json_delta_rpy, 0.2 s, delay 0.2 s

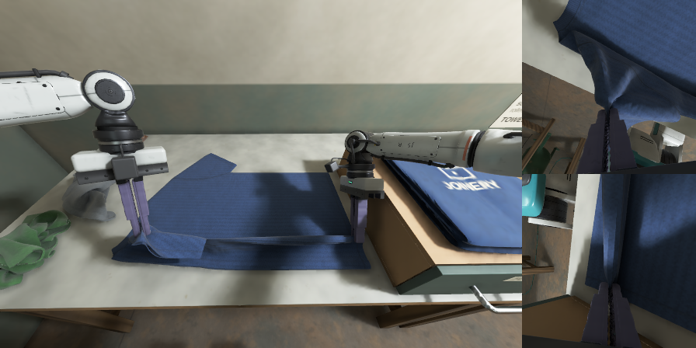R 386 -268 835, -65 0 -76, 76 1 -65, 4. L 340 249 959, -44 0 -90, 50 -83 -25, 4. Base. Head 0 43. Camera 153 0 1291, 73 0 -68, 0 -100 0

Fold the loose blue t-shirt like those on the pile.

{"right": {"grip": 0.00}, "left": {"position": {"x": -16.5, "y": 1.3, "z": 12.3}, "rotation": {"roll": 0.0, "pitch": -1.7, "yaw": 0.0}, "grip": 0.00}}
